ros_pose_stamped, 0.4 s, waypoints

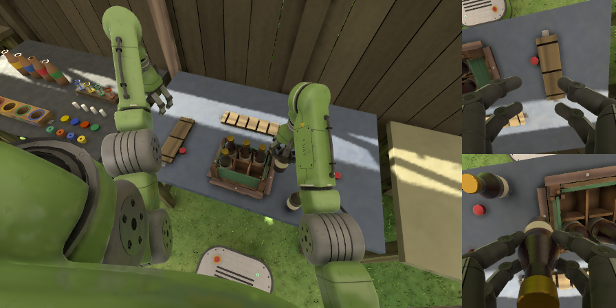R 497 -43 221, 0 -1 -100, 12 99 -1, 30, tips 19 -23 146, 18 23 146, -18 22 146, -18 -23 146. L 494 424 312, 0 -1 -100, 22 98 -1, 42, tips 19 29 147, 18 -29 147, -18 -29 147, -18 29 146. Base. Camera 100 23 811, 49 16 -85, 32 -95 0
right_pose: {position: {x: 0.4966, y: -0.0434, z: 0.2214}, orientation: {x: 0.058, y: 0.998, z: -0.003, w: 0.002}}
right_gripper: {position: 0.0298}
right_thumb: {thumb_x: 0.0188, thumb_y: -0.0233, thumb_z: 0.1461}
right_index: {index_x: 0.0184, index_y: 0.0226, index_z: 0.1461}
right_middle: {middle_x: -0.0184, middle_y: 0.0224, middle_z: 0.1460}
right_ring: {ring_x: -0.0184, ring_y: -0.0232, ring_z: 0.1459}
left_pose: {position: {x: 0.4939, y: 0.4236, z: 0.3117}, orientation: {x: 0.110, y: 0.994, z: -0.003, w: 0.002}}
left_gripper: {position: 0.0419}
left_thumb: {thumb_x: 0.0186, thumb_y: 0.0293, thumb_z: 0.1466}
left_index: {index_x: 0.0184, index_y: -0.0286, index_z: 0.1466}
left_middle: {middle_x: -0.0184, middle_y: -0.0288, middle_z: 0.1466}
left_ring: {ring_x: -0.0184, ring_y: 0.0290, ring_z: 0.1462}
base: {forward: 0.0000, left: 0.0000, turn_left: 0.000}

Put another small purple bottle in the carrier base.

right_pose: {position: {x: 0.4704, y: 0.0332, z: 0.2383}, orientation: {x: 0.003, y: 1.000, z: 0.000, w: 0.003}}
right_gripper: {position: 0.0153}
right_thumb: {thumb_x: 0.0180, thumb_y: -0.0005, thumb_z: 0.1371}
right_index: {index_x: 0.0184, index_y: -0.0100, index_z: 0.1311}
right_middle: {middle_x: -0.0184, middle_y: -0.0103, middle_z: 0.1311}
right_ring: {ring_x: -0.0184, ring_y: 0.0085, ring_z: 0.1320}
left_pose: {position: {x: 0.4934, y: 0.4238, z: 0.3120}, orientation: {x: 0.110, y: 0.994, z: -0.003, w: 0.002}}
left_gripper: {position: 0.0422}
left_thumb: {thumb_x: 0.0187, thumb_y: 0.0293, thumb_z: 0.1466}
left_index: {index_x: 0.0184, index_y: -0.0285, index_z: 0.1465}
left_middle: {middle_x: -0.0184, middle_y: -0.0295, middle_z: 0.1465}
left_ring: {ring_x: -0.0184, ring_y: 0.0291, ring_z: 0.1461}
